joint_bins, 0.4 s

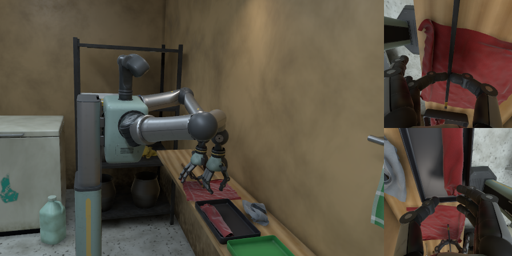R joints 119 60 -112 128 -84 12 -25, 414 -292 117, 0 0 -100, -100 -2 0, 34, tips 0 -27 145, 23 25 147, 0 25 147, -23 25 147. L joints 104 7 -108 105 -70 14 7, 420 -23 45, -9 0 -100, 100 1 -9, 2, tips 0 12 128, 23 -82 143, 0 -7 130, -23 -82 143. Torso joints 710. Base. Camera -113 -1521 691, 30 93 -23, 95 -30 6

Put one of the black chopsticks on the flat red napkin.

128 128 128 128 128 128 128 70 128 128 128 128 128 128 128 128 128 128 128 128 122 109 128 111 129 127 131 0 128 128 128 128 128 128 128 128 128 128 128 128 128 128 128 128
